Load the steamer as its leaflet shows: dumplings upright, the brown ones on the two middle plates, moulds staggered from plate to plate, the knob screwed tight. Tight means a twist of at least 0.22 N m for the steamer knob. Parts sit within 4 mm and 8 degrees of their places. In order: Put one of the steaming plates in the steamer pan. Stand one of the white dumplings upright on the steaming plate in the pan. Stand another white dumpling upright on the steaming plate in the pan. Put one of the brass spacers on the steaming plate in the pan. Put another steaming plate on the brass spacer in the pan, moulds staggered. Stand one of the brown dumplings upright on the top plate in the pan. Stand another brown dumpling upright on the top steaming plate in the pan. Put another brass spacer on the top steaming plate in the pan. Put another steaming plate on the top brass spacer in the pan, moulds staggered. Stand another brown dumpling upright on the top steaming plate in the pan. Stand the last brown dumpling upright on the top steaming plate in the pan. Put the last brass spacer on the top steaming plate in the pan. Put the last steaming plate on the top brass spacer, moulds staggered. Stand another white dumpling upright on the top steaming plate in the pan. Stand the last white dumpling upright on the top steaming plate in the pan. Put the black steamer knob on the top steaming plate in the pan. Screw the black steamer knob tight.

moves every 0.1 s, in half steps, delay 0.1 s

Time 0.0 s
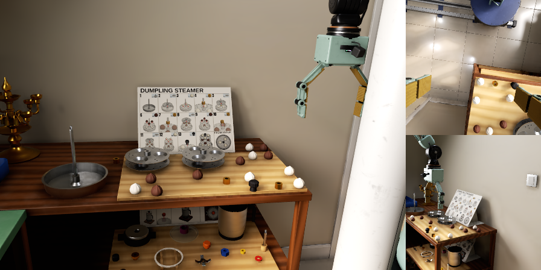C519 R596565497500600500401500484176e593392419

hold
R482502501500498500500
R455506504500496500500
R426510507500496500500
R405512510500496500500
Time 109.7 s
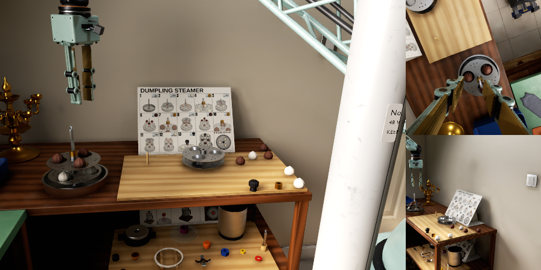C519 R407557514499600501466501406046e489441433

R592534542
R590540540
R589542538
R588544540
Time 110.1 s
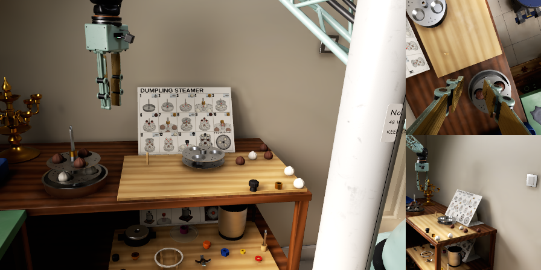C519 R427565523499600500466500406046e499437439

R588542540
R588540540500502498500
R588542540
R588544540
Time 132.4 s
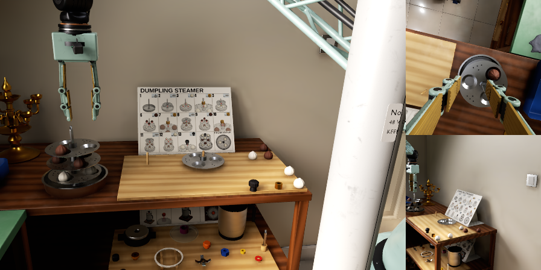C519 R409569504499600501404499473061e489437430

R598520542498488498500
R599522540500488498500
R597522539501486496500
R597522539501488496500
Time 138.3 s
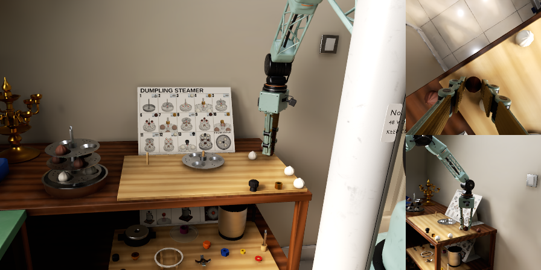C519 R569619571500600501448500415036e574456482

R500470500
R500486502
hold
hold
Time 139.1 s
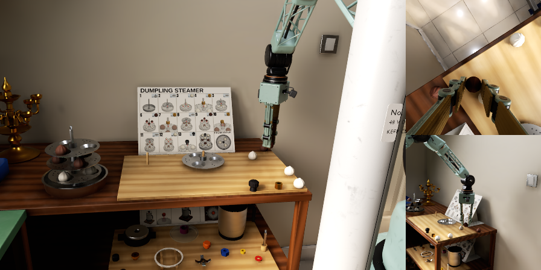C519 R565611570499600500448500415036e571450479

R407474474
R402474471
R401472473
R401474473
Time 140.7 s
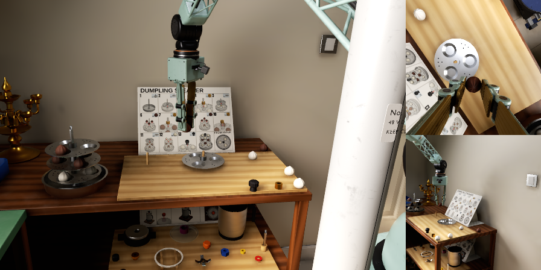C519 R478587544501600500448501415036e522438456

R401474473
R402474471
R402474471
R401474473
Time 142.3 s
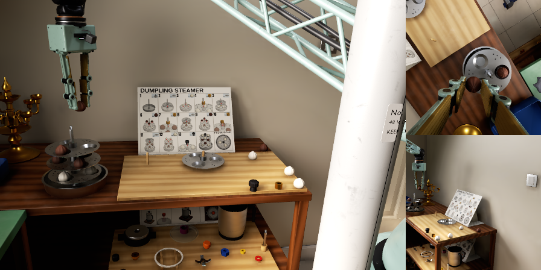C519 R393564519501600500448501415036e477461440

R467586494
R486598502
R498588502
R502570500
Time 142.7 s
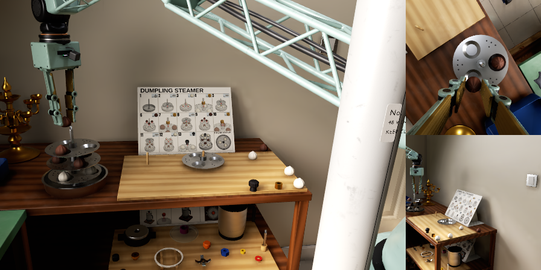C519 R384582517501600499448500415036e469476441

R502554500
R502538500
R500526502
R500512500
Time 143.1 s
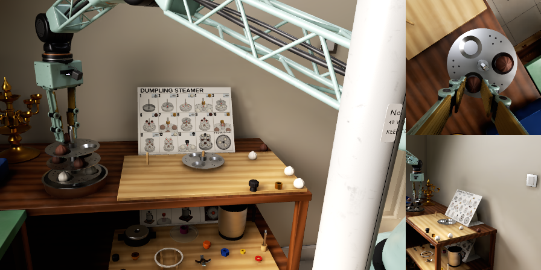C519 R384592517500600500448500415036e469477441

hold
hold
hold
R500502500500500500524
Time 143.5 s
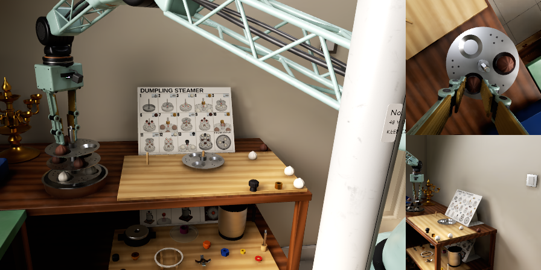C519 R384594517500600500448500415036e469478441

hold
hold
hold
hold
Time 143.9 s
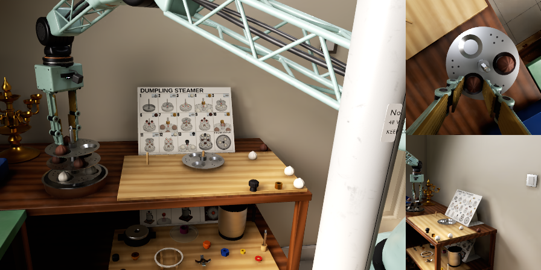C519 R384594517500600500448500415052e469478441

hold
R500494500
R500470500500502500500
R502440500500506500500
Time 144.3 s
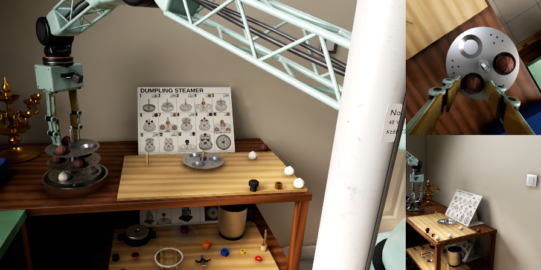C519 R384593517500600500448500415061e469476441

R506412503500508500500
R513400506500510500500
R532402514498510500500
R551412523498510498500
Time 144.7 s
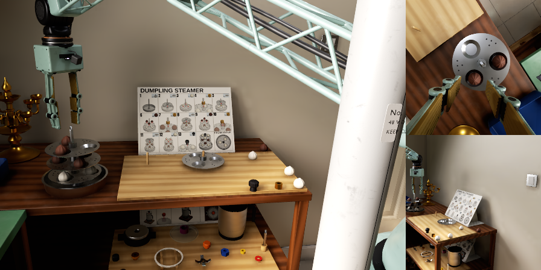C519 R386574518499600501442500418061e474466439

R575444535498510498500
R590474540498510500500
R598500545498510500500
R600514546498510498500
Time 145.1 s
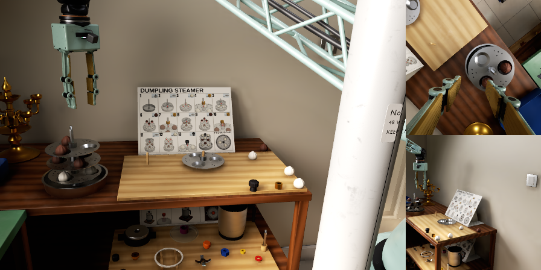C519 R403563525499600500436500423061e486454443

R598524544498510498500
R598524544500512498500
R598524544500512498500
R596526543500510498500
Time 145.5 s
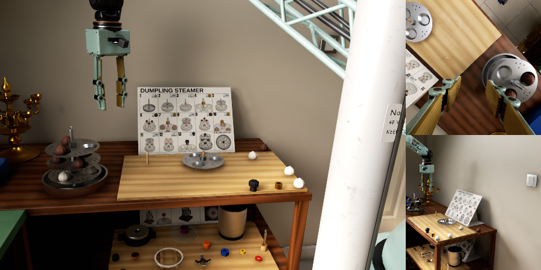C519 R422568534499600500431499428061e495449447

R596526543500510498500
R596524543500510498500
R596526543500510498500
R596526543500510498500
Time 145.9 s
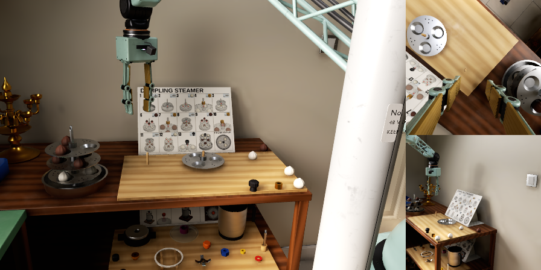C519 R443573544499600500425499434061e506446453

R596524543500510498500
R598526544502510498500
R598528544502510498500
R596526543500510498500
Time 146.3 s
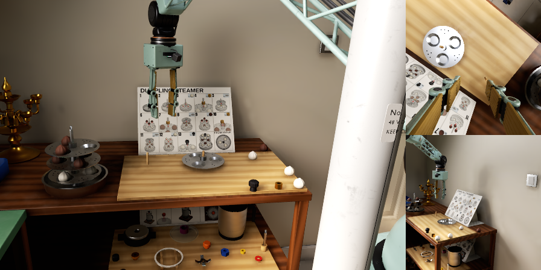C519 R465579554499600500420499440061e517446460

R596526543500510498500
R596526543500510498500
R596524543502510498500
R596526545502512498500
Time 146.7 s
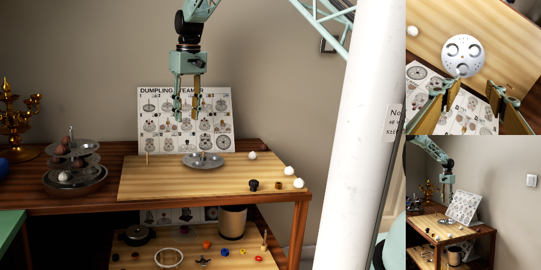C519 R489586564499600499415499447061e532449468

R596526543502512498500
R596526543500510498500
R596528543500510498500
R596526543502510498500
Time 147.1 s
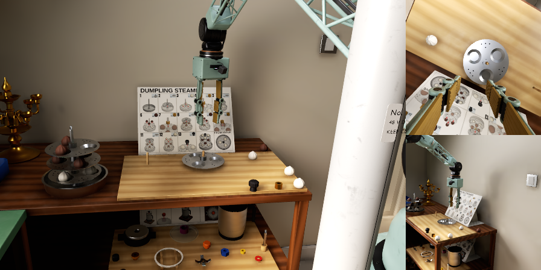C519 R510592574499600499411499454061e543454476

R596526543502510498500
R596526543502510498500
R596528543502510498500
R596524543503510496500
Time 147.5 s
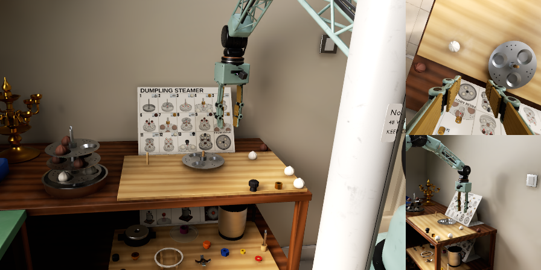C519 R529597583499600499408499461061e552459481

R598528545503510496500
R596528543502510498500
R594532541502510498500
R588534542502512498500
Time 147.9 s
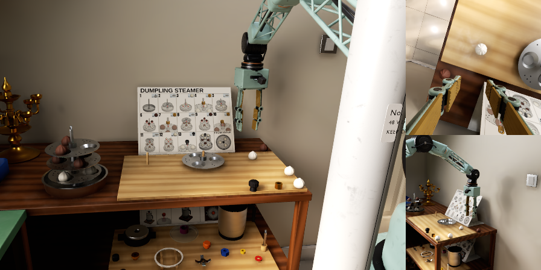C519 R550603592499600499405499468061e564468487

R575538535502512498500
R558538526502510498500
R536534516
R515526509504504499500
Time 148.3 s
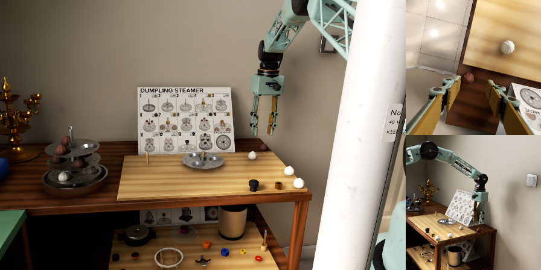C519 R567611600499600499403499476061e574479493

R504512503
hold
hold
hold
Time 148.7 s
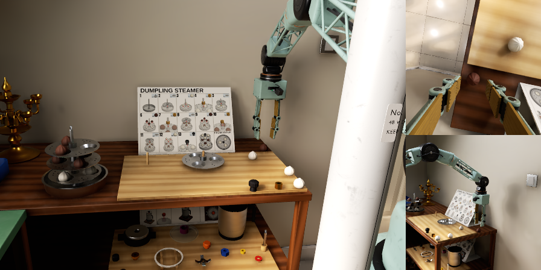C519 R570614601499600500403499478061e575481494

hold
hold
R500520500
R500542500
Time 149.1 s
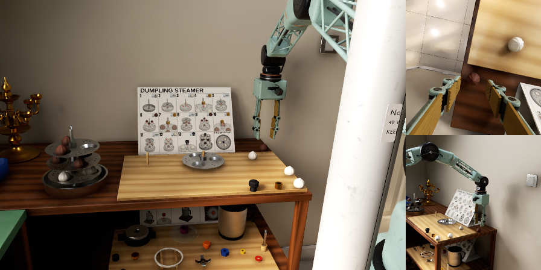C519 R569614601500600500403500478061e575481494

R500554500
R500548500
R500534500
R500520500
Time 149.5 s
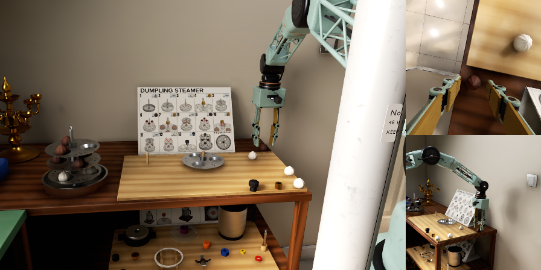C519 R569625601500600500403500478061e575488496

R500508500
hold
hold
hold
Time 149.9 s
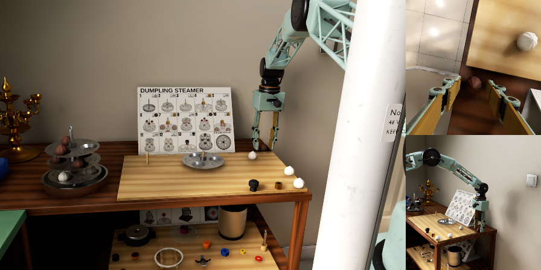C519 R569627601500600500403500478061e575488496

R500500500500500500472
hold
hold
hold
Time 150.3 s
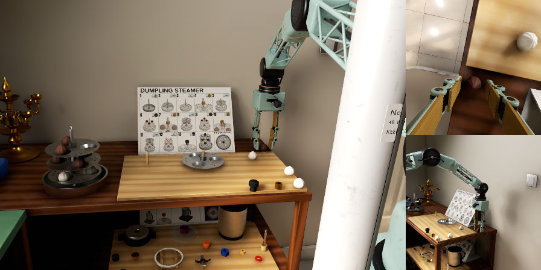C519 R569627601500600500403500478052e575488496

hold
hold
R500498500500500500494
R500488500
R500476500
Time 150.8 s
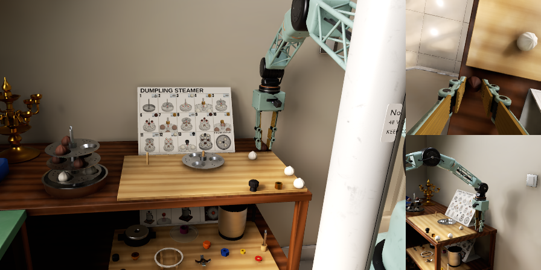C519 R569626601500600500403500478036e575487496

R500460500
R500452500498500500500
R500456498
R500470500
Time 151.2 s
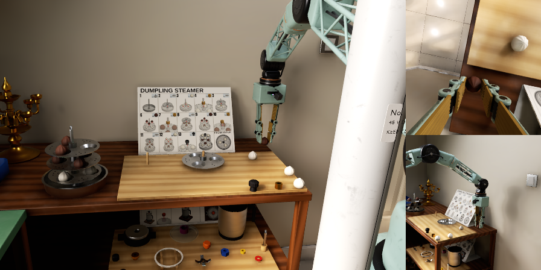C519 R570617601500600500403500478036e575482494

R500486500
hold
hold
hold
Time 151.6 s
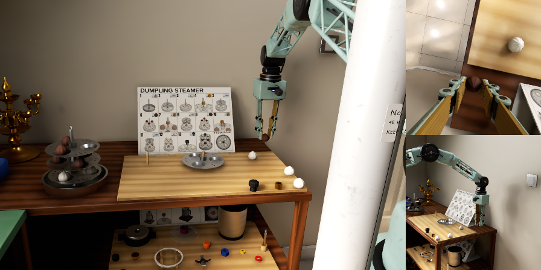C519 R570615601500600500403500478036e575481494

R474496485500492500500
R446490470500486500500
R422482458502484498500
R409482450500484498500
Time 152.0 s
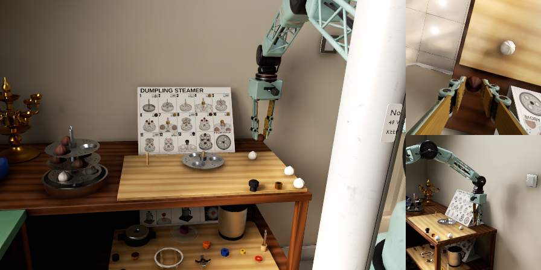C519 R559613595500600501405500469036e569474490

R404482447498484500500
R403482449496484501500
R406482447496484501500
R405482449496484501500
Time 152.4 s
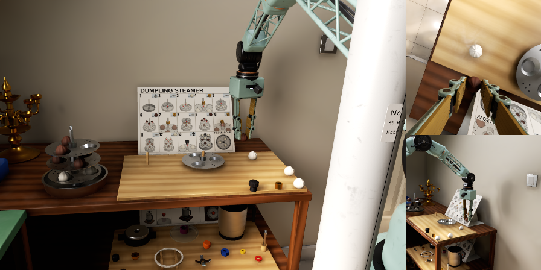C519 R541610585501600501409501459036e559465485

R404482447496484501500
R403482449498484502500
R406482447498482502500
R406482447498482502500
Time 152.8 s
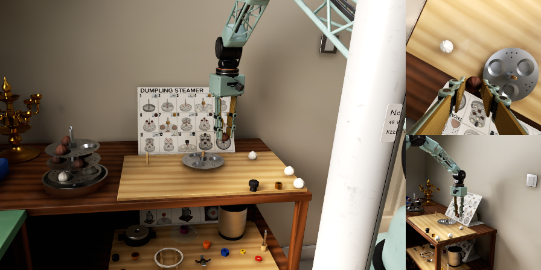C519 R519606573501600501415501448036e547457479

R406482447498484502500
R403482449498484502500
R403482449498484502500
R403482449498484502500
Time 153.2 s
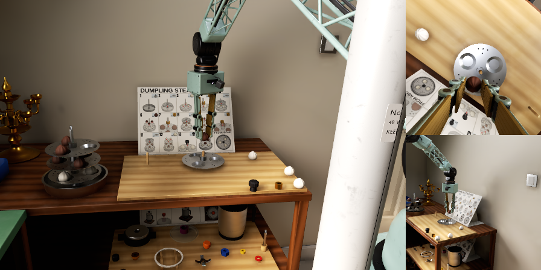C519 R496601560500600501423501436036e531450469

R405484449498484502500
R405482449498484502500
R406482447498484502500
R406482447498484502500
